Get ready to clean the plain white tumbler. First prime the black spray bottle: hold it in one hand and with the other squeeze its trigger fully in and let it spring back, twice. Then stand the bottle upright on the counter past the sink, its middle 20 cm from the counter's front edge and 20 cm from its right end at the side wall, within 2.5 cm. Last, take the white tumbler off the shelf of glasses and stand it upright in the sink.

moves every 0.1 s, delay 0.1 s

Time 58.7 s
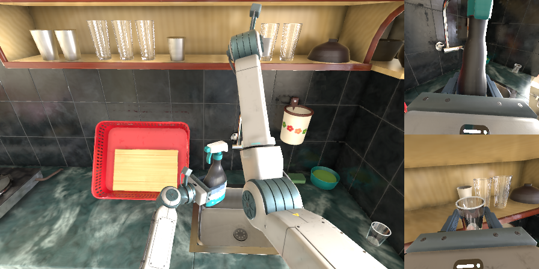C530 R545516441529507595596500471057e537579327 L518633405578517561562500421056e467642282 E502529

R529518461500509500500
R534528471500507500500
R539540480500505500500
R542547485501504500500
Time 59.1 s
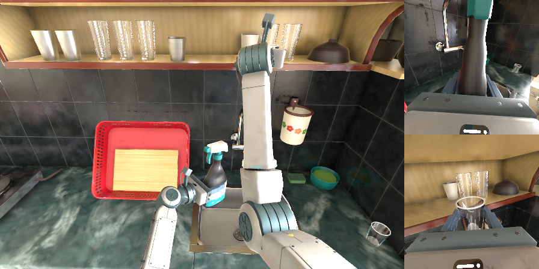C530 R556523426540507591592500460057e536591323 L518633405578517561562500421056e468642283 E502529

R542551488501504500500
R540552487500504500500
R538552486500504500500
R537553484500504500500
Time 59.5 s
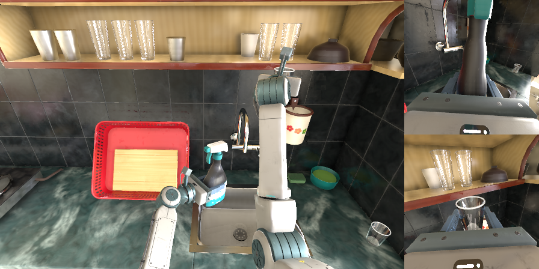C530 R570541422544507590590501456057e543606317 L518633405578517561562500421056e467642282 E502529

R536553484500504500500
R536554483500503500500
R535554483500503500500
R535554482500504500500
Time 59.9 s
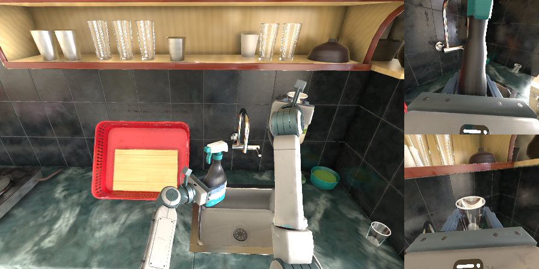C530 R583561418547507588588501452057e553621309 L518633405578517561562500421056e467642283 E502529

R535554482500504500500
R534554481500504500500
R534553480
R533553479501503499500
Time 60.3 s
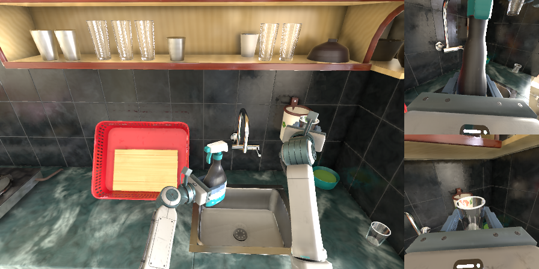C530 R595581412551507585586501448057e563633297 L518633405578517561562500421056e467642283 E502529

R533553479
R533553479500502500500
R533553478500502500500
R533553478500502500500
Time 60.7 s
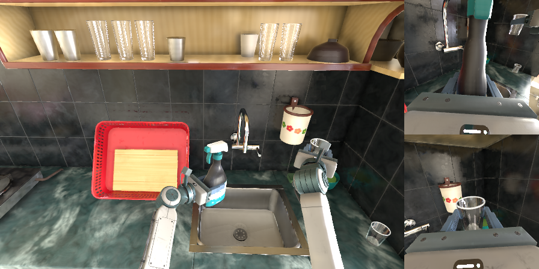C530 R605598407553506584585500447057e574642283 L518633405578517561562500421056e467642283 E502529

R533553477
R533551477500501500500
R534551476500501500500
R534550475
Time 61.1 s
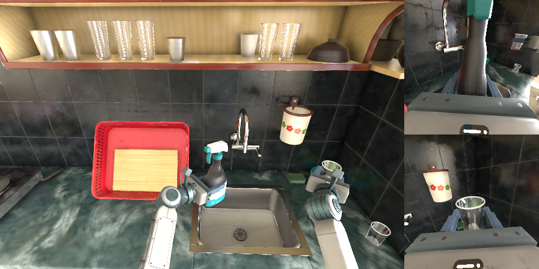C530 R619619399555507583584500445057e585647269 L518633405578517561562500421056e467642283 E502529

R535550474
R535549473
R535548472
R535547472
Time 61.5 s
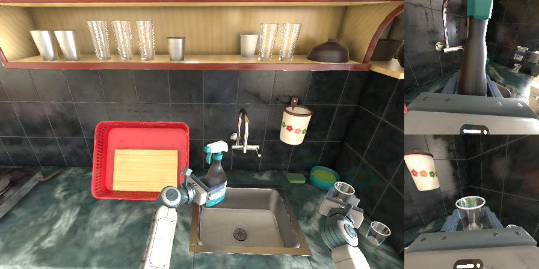C530 R631638391555507583583501445057e595649257 L518633405578517561562501421056e467642283 E502529

R536546471501500499500
R537546470
R537545469
R537544469500499500500
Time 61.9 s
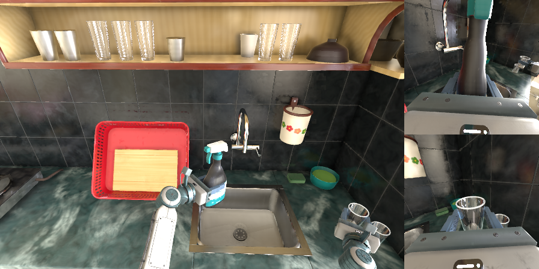C530 R643653383555506583583500445057e604648246 L518633405578517561562501421056e467642283 E502529

R537542468
R536541468499498501500
R531538471
R525534477
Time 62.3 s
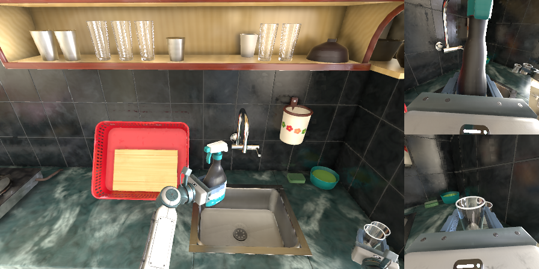C530 R656669372554506584584500446057e611645238 L518633405578517561562501421056e466642283 E502529

R515529485500499500500
R507523492
R501516496
R499510498
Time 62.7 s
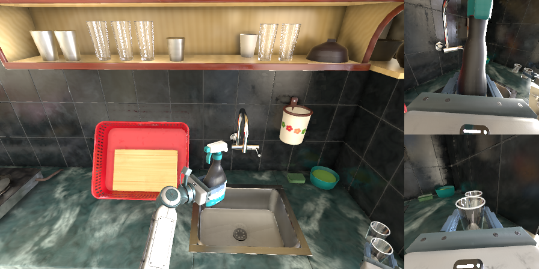C529 R663681367552507585585500448057e612645237 L517633405578517561562501421056e466642283 E502529

hold
hold
hold
hold
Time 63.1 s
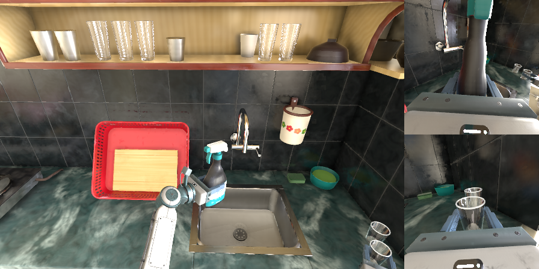C530 R663684366552507585585500447057e611645239 L518633405578517561562501421056e466642283 E502529

hold
hold
hold
R498497500
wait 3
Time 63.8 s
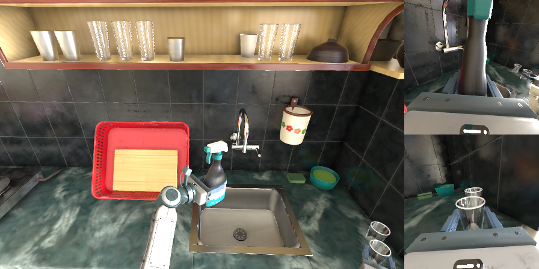C529 R663684367553507585585500447057e611645239 L518633405578517561562501421056e466642283 E502529

hold
R499499498
R499500497500500500520
hold
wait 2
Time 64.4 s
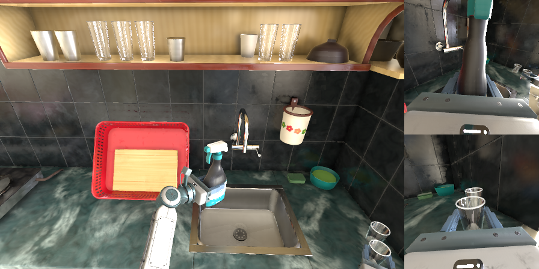C529 R663684367552507585585500447057e611645239 L518633406578517561562501421056e467642284 E502529

hold
R499498498
hold
R497496495
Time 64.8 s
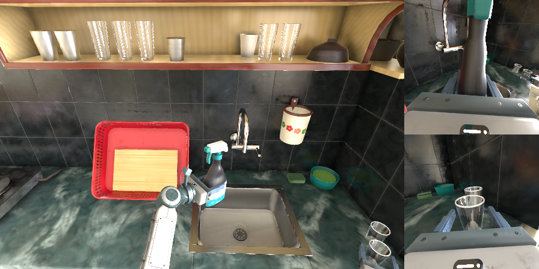C530 R663684367552507585585500447077e610645239 L518633405578517561562501421056e466642283 E502529

R494493491
R490489484
R486485478
R481477476501500499500
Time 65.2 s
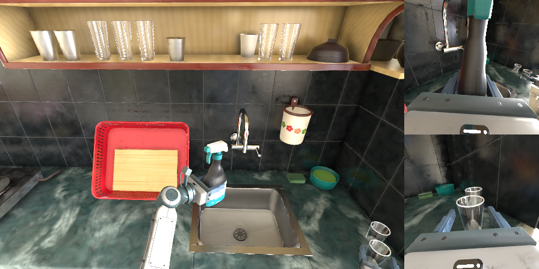C530 R662684365553507585585500447077e611645236 L518633405578517561562500421056e466642283 E502529

R476469477502500499500
R473458485504501498500
R471451494505501497497
R470445505505502496500
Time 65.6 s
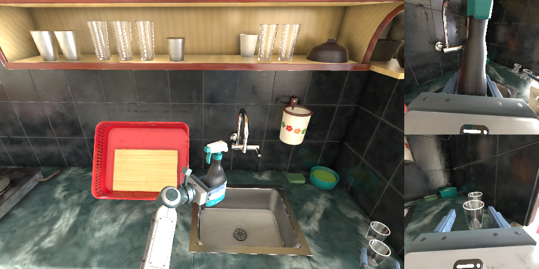C529 R655676358553506585585500447077e612644225 L517633406578517561562501421056e466642284 E502529

R469443513505502497500
R468442520505502498500
R467442524504501499497
R466443527504501499500
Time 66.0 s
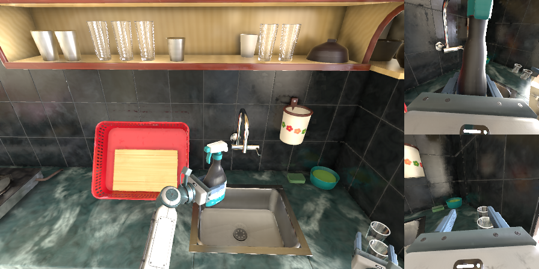C529 R644656361555499583583500445074e610646225 L518633406578517561562501421056e466642284 E502529

R466444528503501499497
R466446529503501500500
R467446530503500500496
R467446530502500500500
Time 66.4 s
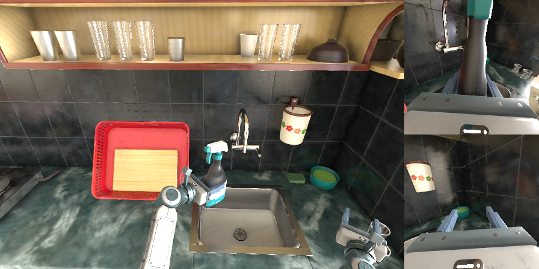C529 R633637371556495582583502444068e603649236 L518633406578517561562501421056e467642283 E502529

R468445529502500500500
R467445528
R467445528
R467444527501500501500
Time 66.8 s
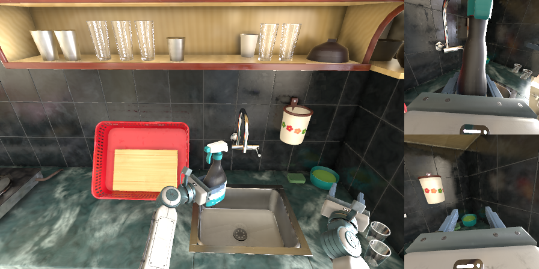C530 R623621381557494582582503443064e592651251 L518633405578517561562501421056e467642283 E502529

R468444527500500501500
R468444526
R468444526499499501500
R467444525
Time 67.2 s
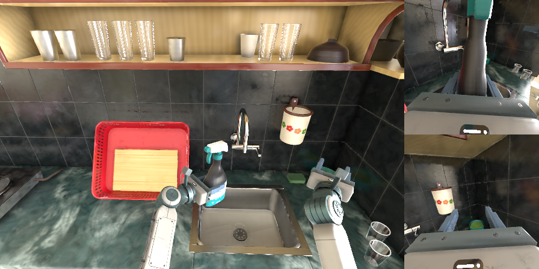C530 R611601393557494582582504443064e580649269 L518633405578517561562501421056e467642283 E502529

R467443524499498501500
R467443524
R468442524499498500500
R468443523499498501500
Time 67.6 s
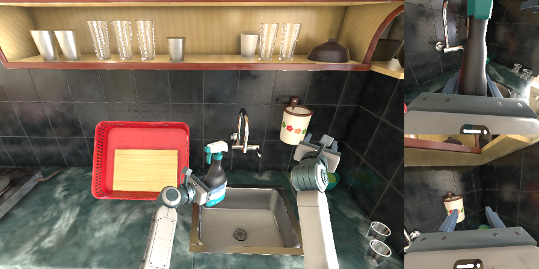C530 R600582402556496583583504444064e568641286 L518633405578517561562500421056e467642283 E502529

R468442522498497501500
R468443521498497501500
R468442521498497500500
R468442520498497500500
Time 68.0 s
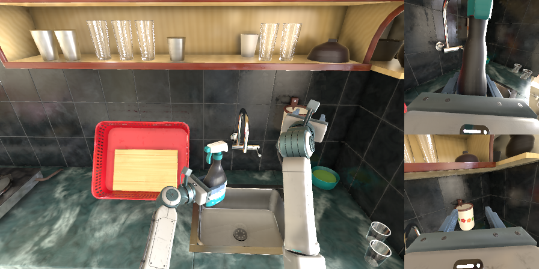C530 R590563411554499584584504447064e557629302 L518633405578517561562500421056e467642283 E502529

R468441520498496500500
R467441519497496501500
R467441518497496501500
R467441517497497501500
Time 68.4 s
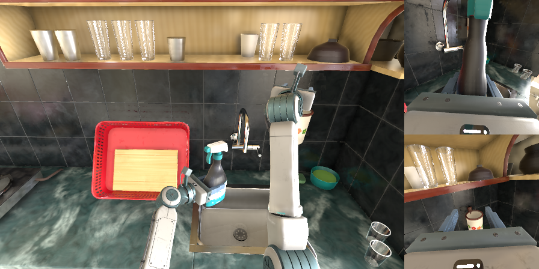C530 R579543419550501586586503450064e549613315 L518633405578517561562500421056e467642283 E502529

R467443517497496500500
R470449520497495500500
R474457524497494500500
R481470530498493500500
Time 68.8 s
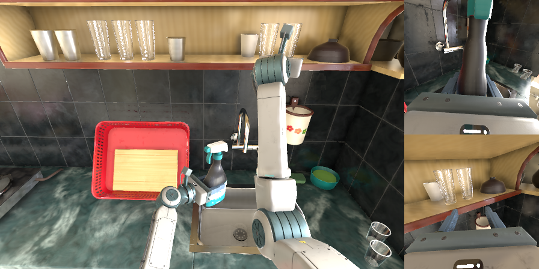C530 R569526425547505588588502453064e543594324 L518633405578517561562500421056e467642283 E502529

R487482535499491500500
R492494539500490500500
R496500540500490500500
R497503536501491500500
